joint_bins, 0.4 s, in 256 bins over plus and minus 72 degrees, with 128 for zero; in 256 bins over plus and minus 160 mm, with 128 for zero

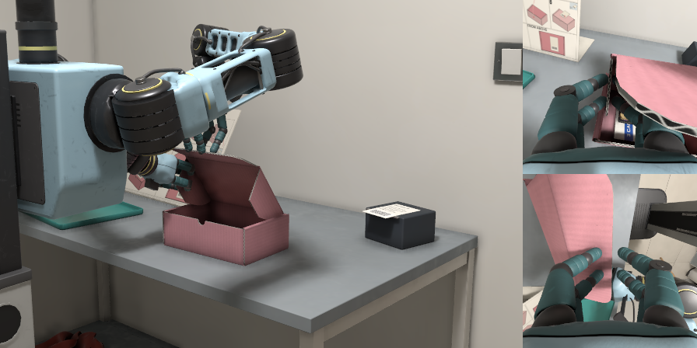R joints 107 12 -93 79 -66 97 67, 444 2 240, -16 0 -99, -99 -1 16, 20, tips 18 -18 131, 19 18 131, -19 18 131, -19 -17 131. L joints 100 31 -124 131 -164 91 36, 497 105 146, 90 7 -42, 11 -99 8, 4, tips 19 11 129, 19 -9 129, -19 -11 130, -19 10 129. Torso joints 648. Base. Camera -656 -1004 485, 78 60 -20, 61 -79 0

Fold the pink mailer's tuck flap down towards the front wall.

128 128 128 128 128 128 128 47 128 128 128 128 128 128 128 128 128 128 128 128 128 128 129 131 129 130 128 25 128 131 129 128 124 129 128 125 128 128 131 129 128 128 128 128
